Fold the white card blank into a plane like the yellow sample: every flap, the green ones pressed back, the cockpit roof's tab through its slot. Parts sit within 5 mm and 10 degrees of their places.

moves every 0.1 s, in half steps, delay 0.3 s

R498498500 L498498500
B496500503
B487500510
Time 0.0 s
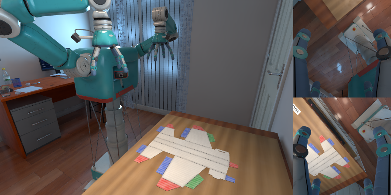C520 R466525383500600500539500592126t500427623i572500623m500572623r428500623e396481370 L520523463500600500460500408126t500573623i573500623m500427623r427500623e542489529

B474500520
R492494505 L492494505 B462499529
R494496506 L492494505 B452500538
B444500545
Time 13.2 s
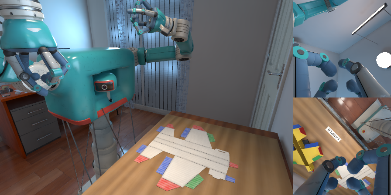C520 R449525320499600500549500587006t500500623i519500591m500519591r481500591e378481314 L495476389420464452556481420006t500500623i519500591m500481591r481500591e555519480

L616530442547452543500e502504528
L614556452555454540500
L604576469558458538500e500506526
L595594484562462536500e500510526
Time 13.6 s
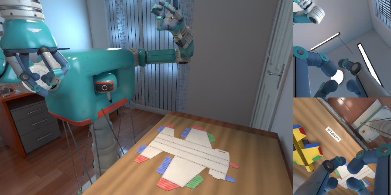C520 R449524320499600500549500587006t500500623i519500591m500519591r481500591e378481314 L522477376459459418578530446006t500500623i519500591m500481591r481500591e556522486

L578604499564470532500e500506526
L559610514564476528500e500506526
L542612529564482526500e499500522
L527612544564488526500e498500526
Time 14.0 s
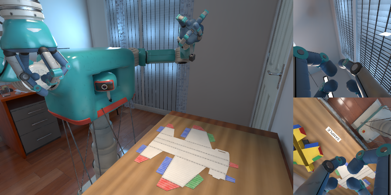C520 R449525320499600501549500587006t500500623i519500591m500519591r481500591e378481314 L543498372492494401574566490006t500500623i519500591m500481591r481500591e556524492

L512608557564494526500e498502526
L498598564562498524500e499500520
L487584569559502522500e499500522
L479574575555506520500e497496516
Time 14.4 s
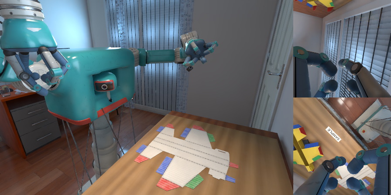C520 R449525320499600500549500587006t500500623i519500591m500519591r481500591e378481314 L550524381498539408559575531006t500500623i519500591m500481591r481500591e556524498

L475562576549510519500e497496516
L473550576545512519500e497496514
L471542574543514519500e499506516
L471526568537514517500
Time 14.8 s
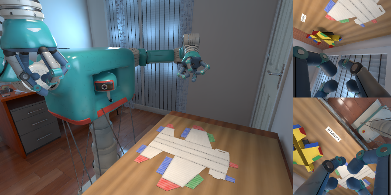C520 R449524320499600500549500587006t500500623i519500591m500519591r481500591e378480314 L546541397486571431549566557006t500500623i519500591m500481591r481500591e555524502

L474520562531514514500
L476512557527514512500
L479510551523512512500
L483506541517510509500
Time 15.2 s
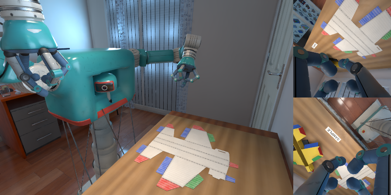C520 R449525320499600501549500587006t500500623i519500591m500519591r481500591e378481314 L540549412470584454548554569006t500500623i519500591m500481591r481500591e555524505

L488502531514508507500
L491500521510506505500
L493498514506504502500
hold
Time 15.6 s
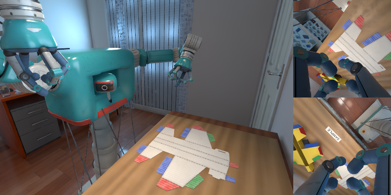C520 R449525320499600500549500587006t500500623i519500591m500519591r481500591e378481314 L536551421461587469549548573006t500500623i519500591m500481591r481500591e554523507

hold
hold
hold
hold
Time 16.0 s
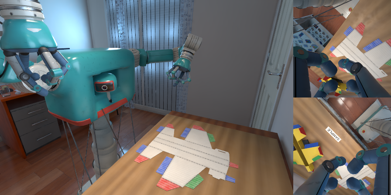C520 R449525320499600500549500587006t500500623i519500591m500519591r481500591e378481314 L535551423460587472550546573006t500500623i519500591m500481591r481500591e554523507

L498496500
L498494500
hold
hold
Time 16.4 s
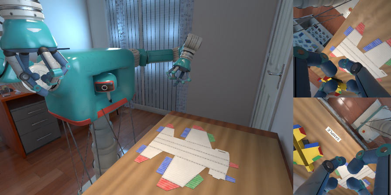C520 R449525320499600500549500587006t500500623i519500591m500519591r481500591e378481314 L535551423460587472550546573006t500500623i519500591m500481591r481500591e554523507

hold
R498502500 L500502502e500514496
R500512500e500514496 L500514502e503542492
R500528502e502534494 L498530500e505566488
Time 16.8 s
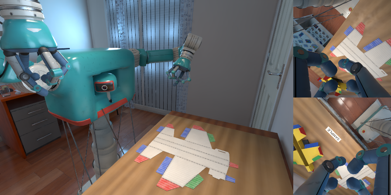C520 R449525320499600500549500587006t500500623i519500591m500519591r481500591e378481314 L535551423460587472550546573006t500500623i519500591m500481591r481500591e554523507

R500544500e503550492 L500544500e505576488
R500550500e503554490 L500550500e503574490
R498546500e503552490 L498546500e503568492
R498538502500500500500e503548492 L498538502e503558492
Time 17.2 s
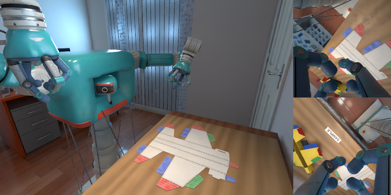C520 R449531320499600500549500587006t500500623i519500591m500519591r481500591e378488313 L535557423460587472550546573006t500500623i519500591m500481591r481500591e555535505

R498536502e503548492 L498536500e504554494
R500536502e505550492 L500536500e504554494
R498536500e505552490 L500536502e505558492
R498528500e503548492 L498526502e505552490
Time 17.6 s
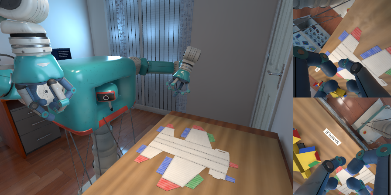C520 R449541320499600501549500587006t500500623i519500591m500519591r481500591e379498311 L535567423460587472550546573006t500500623i519500591m500481591r481500591e556548504

R498514502e502534496 L496514502e505536490
R498500502e500514500 L498500500e502516494
Re498500500
hold
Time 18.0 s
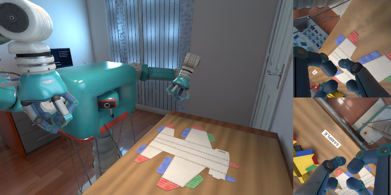C520 R449547320499600501549500587006t500500623i519500591m500519591r481500591e380508310 L535573423460587472550546573006t500500623i519500591m500481591r481500591e557559502

hold
hold
hold
R498500500500504498500
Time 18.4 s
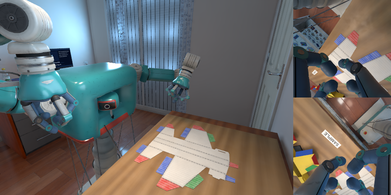C520 R449547320499600501549500587006t500500623i519500591m500519591r481500591e380508310 L535573423460587472550546573006t500500623i519500591m500481591r481500591e557559502

R500502500502508496500
R502504498504512496500
R504506496506516494500e494514494
R506506496509520493500
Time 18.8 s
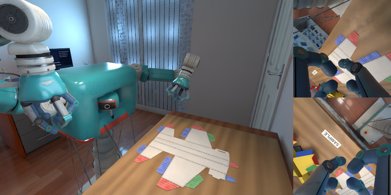C520 R449547320500600501551499586006t500500623i519500591m500519591r481500591e379510309 L535573423460587472550546573006t500500623i519500591m500481591r481500591e557559502

R508508499511524491500
R514512499513528491500e499532482
R518516503515530491500e501530484
R522516507517532493500e505534480
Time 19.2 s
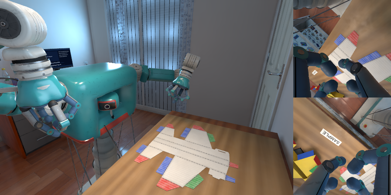C520 R451549319506600507563491577006t500500623i519500591m500519591r481500591e379515306 L535573423460587472550546573006t500500623i519500591m500481591r481500591e557559502

R527516510519532493500e514540475
R533518514520534495500e520540473
R539518521520534497500e528540472
R542516529522532499500e540538473
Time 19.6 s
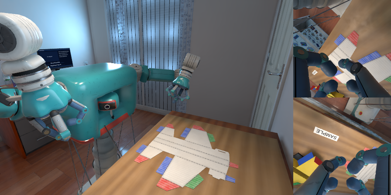C520 R456553321514598517578479559006t500500623i519500591m500519591r481500591e380522302 L535573423460587472550546573006t500500623i519500591m500481591r481500591e557559502

R548516537524532502500e548536473
R549516545522530505500e556528476
R550512556519528509500e566518478
R550510562517526511500e571510483
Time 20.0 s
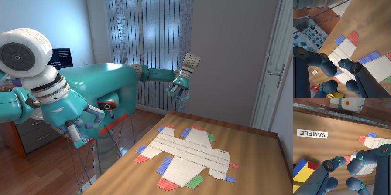C520 R466557327520594528590471534006t500500623i519500591m500519591r481500591e388530296 L535573423460587472550546573006t500500623i519500591m500481591r481500591e557559502

R548510565515526513500e573506487
R543510571513524517500e579494493
R539510575509524519500e582486500
R533508574503524520500e582476506
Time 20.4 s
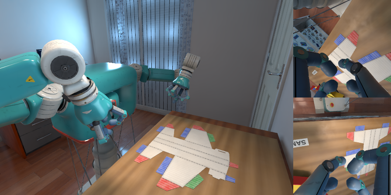C520 R476560340518591536596476512006t500500623i519500591m500519591r481500591e404533292 L535573423460587472550546573006t500500623i519500591m500481591r481500591e557559502

R523510574499522520500e579468513
R517512571495522520500e573458519
R514514565491524517500e568456525
R510514557487524517500e564454528
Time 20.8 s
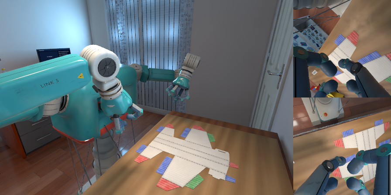C520 R484563356510593536599491495006t500500623i519500591m500519591r481500591e422528293 L535573423460587472550546573006t500500623i519500591m500481591r481500591e557559502

R503516548485524515500e556452534
R501516540483524513500e548450535
R498514534483524511500e542452537
R496514528481522507500e535452538
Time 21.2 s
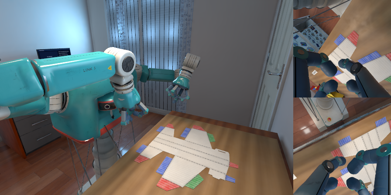C520 R486567368504597525597502477006t500500623i519500591m500519591r481500591e436518299 L535573423460587472550546573006t500500623i519500591m500481591r481500591e557559502

R497514518482520505500e528456536
R497512512484520505500e522458536
R497510510486518503500e518466531
R496506506488514501500e512474525
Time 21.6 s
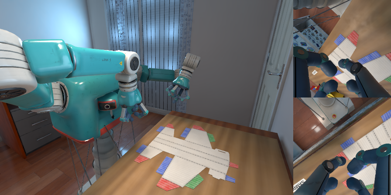C520 R485571373501599511592504461006t500500623i519500591m500519591r481500591e444507308 L535573423460587472550546573006t500500623i519500591m500481591r481500591e557559502

R496504504490510501500
R498502502494508500500e507486517
R500500500496506500500
R498498500
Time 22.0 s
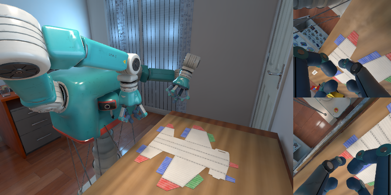C520 R485573374500600502587501451006t500500623i519500591m500519591r481500591e447502313 L535573423460587472550546573006t500500623i519500591m500481591r481500591e557559502

hold
hold
hold
hold
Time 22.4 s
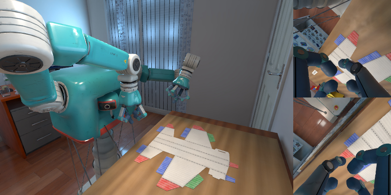C520 R485573374500600500586500448006t500500623i519500591m500519591r481500591e447500315 L535573423460587472550546573006t500500623i519500591m500481591r481500591e557559502

R498496502
hold
R498496502
hold
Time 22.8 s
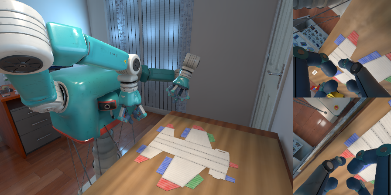C520 R485573374500600500586500448006t500500623i519500591m500519591r481500591e447500315 L535573423460587472550546573006t500500623i519500591m500481591r481500591e557559502

hold
R502512506 L496502478504504502500
R505530512 L491508453506508506500
R509544517 L491514433507508509500
R511546521 L489516425508508507500
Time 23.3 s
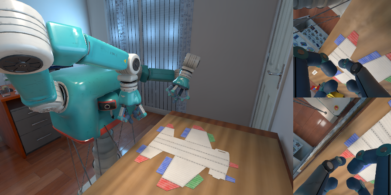C520 R485574375500600500586500448006t500500623i519500591m500519591r481500591e448500315 L535573421459587474551546573006t500500623i519500591m500481591r481500591e557559499

R509542519 L486516417508508507500
R507534515e527510516 L484516413506510506500
R503520510 L484518409506510506500
L486518411506508506500
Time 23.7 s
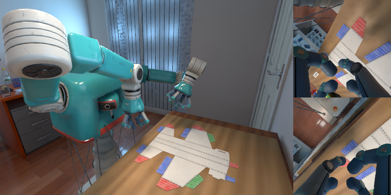C520 R487584378500600500586500448006t500500623i519500591m500519591r481500591e456504318 L532577406452586481553545572006t500500623i519500591m500481591r481500591e557560481

L486518415508508507500
L487518421508508505500
L489514431506508506500
L492510445506508506500
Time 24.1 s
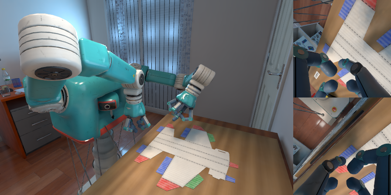C520 R488587379500600500586500448006t500500623i519500591m500519591r481500591e458505319 L530582387446584490555544571006t500500623i519500591m500481591r481500591e552559460

L494504470
hold
hold
L500498502
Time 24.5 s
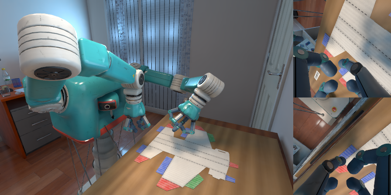C520 R488587379500600500586500448006t500500623i519500591m500519591r481500591e458505319 L528585375443582496557543570006t500500623i519500591m500481591r481500591e545557446

R498500500 L498500498500500500500
R500514500 L499516492
R502532502500498500500 L497534484
R504544502 L498548478
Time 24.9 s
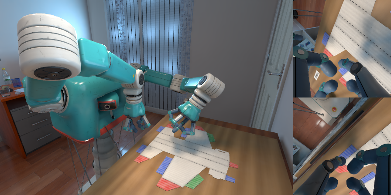C520 R488587379500600500586500448006t500500623i519500591m500519591r481500591e458505319 L528585375443582496557543570006t500500623i519500591m500481591r481500591e545557446

R504548502 L496552474
R504544502 L496550476500502500500
R504538502 L495542480
R502526500 L499530488
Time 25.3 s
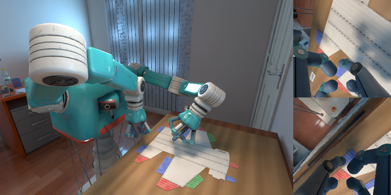C520 R489596380500600500586500449006t500500623i519500591m500519591r481500591e462510320 L528594370443582496557543570006t500500623i519500591m500481591r481500591e541560441

R500518500 L498522496
R498510502 L498518502
R498508502498500500500 L500514502
L500510500t500501501
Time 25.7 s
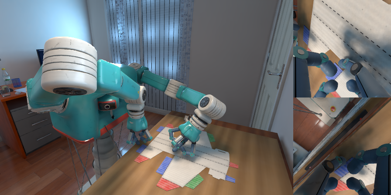C520 R489603380500600500586500449006t500500623i519500591m500519591r481500591e465514320 L528602367442582497558543569006t500500623i519500591m500481591r481500591e537562438

hold
Rt500497502 Lt500504503
Lt500506504
R502502498 Lt500507504
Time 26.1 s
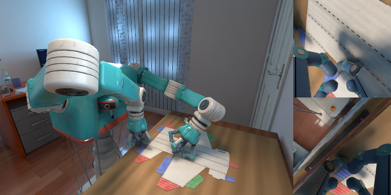C520 R489603380500600500586500449004t500502622i519500591m500519591r481500591e466514321 L528604367442582497558544569001t500495620i519500591m500481591r481500591e537563438

R506502494t500496503 Lt500508505
R511500491500498500500 Lt500509505
R517502487 Lt500510506
R521506485498500498500 Lt500511506
R517506487491500485500e503488510 Lt500512506
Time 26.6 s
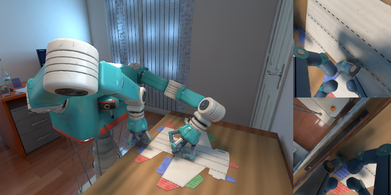C520 R490603380500600500586500450007t500499624i519500591m500519591r481500591e466514320 L528604367442582497558544569001t500495620i519500591m500481591r481500591e537563438

R509508493484500473500t500505498 Lt500512506
R502510496480500467500t500507497 Lt500513507
R502510496480500469500t500508496 Lt500513507
R502506498487502479500t500508496 Lt500514507
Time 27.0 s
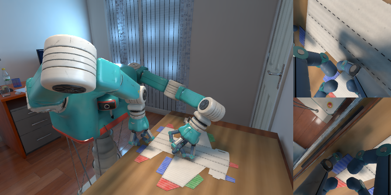C520 R491601379509599495586490450015t500491628i519500591m500519591r481500591e466511322 L527604367443582496558544569002t500497621i519500591m500481591r481500591e537563438

Rt500505497 Lt500515507
Rt500506497 Lt500515507
Lt500516508
R504500498498500498500t500506497 Lt500516508
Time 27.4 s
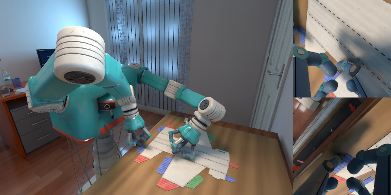C520 R491603378524596486583473452008t500498624i519500591m500519591r481500591e468509327 L528604367442582496558544569003t500497621i519500591m500481591r481500591e537563438

R500498498493500487500 Lt500517508
R498496500486500477500t500506496
R500490500486500475500
R502486500488500477500e514486535
R506486496
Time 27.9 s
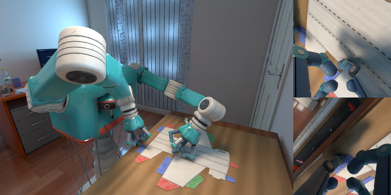C520 R491603378529594483582467453007t500499624i519500591m500519591r481500591e470509330 L528603367442582496558544569003t500497622i519500591m500481591r481500591e537563438

R510486495496500494500 Lt500518507
R511486493t500505497
R508492495500500500500 Lt500519508
R496500504503500508500 Lt500519508
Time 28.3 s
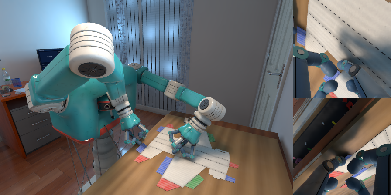C520 R491600378540589477577454455006t500500623i519500591m500519591r481500591e471506334 L528603367442582496558544569003t500497622i519500591m500481591r481500591e537563438

R479508513509500517500t500497502
R479514513514500525500t500496503 Lt500519508
R487516507516500527500t500496503 Lt500520508
R496510502511500519500
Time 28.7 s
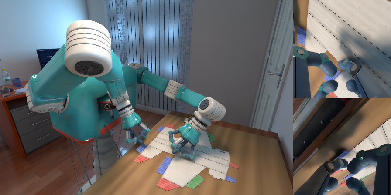C520 R491600379537590479578457455001t500505620i519500591m500519591r481500591e470506333 L527603367442581496558544568004t500498622i519500591m500481591r481500591e537563438

hold
Lt500520509
Rt500499500
hold
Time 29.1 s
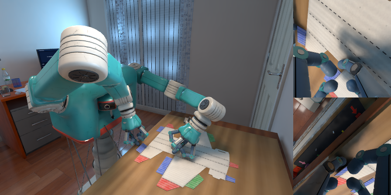C520 R488603380522597487584474452005t500501623i519500591m500519591r481500591e469509328 L527603367442581496558544568005t500499622i519500591m500481591r481500591e537563438

Lt500521508
Lt500522508
hold
R502498500
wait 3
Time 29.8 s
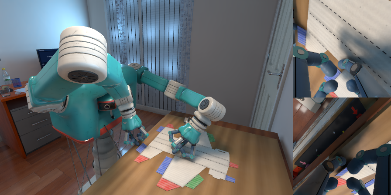C520 R489603380523597487584474452006t500500623i519500591m500519591r481500591e469509328 L527603367442581496558544568005t500499622i519500591m500481591r481500591e537563438

R508500495505500510500
R517498489511500517500
R517492489506500504500
R510488495495500490500e499484512
R506486498485500479500
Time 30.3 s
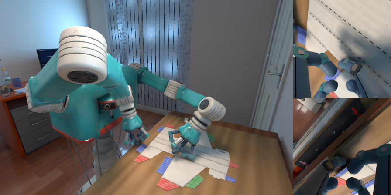C520 R490603379518598489585479451006t500500623i519500591m500519591r481500591e467510325 L527603367442581496558544568005t500499622i519500591m500481591r481500591e537563438

R504488498484500473500
R504492496484500471500
R506492496484500473500t500502499
R510492495489500483500 Lt500520509
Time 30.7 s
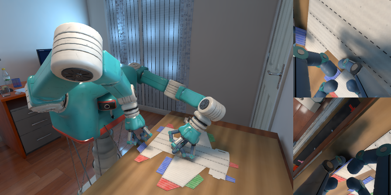C520 R492601378526595484583469453007t500499624i519500591m500519591r481500591e468506329 L527603367442581496558544568005t500500622i519500591m500481591r481500591e537563438

R515494493
R515498491 Lt500521509
R511502493
R506502496 L498510504t500524508
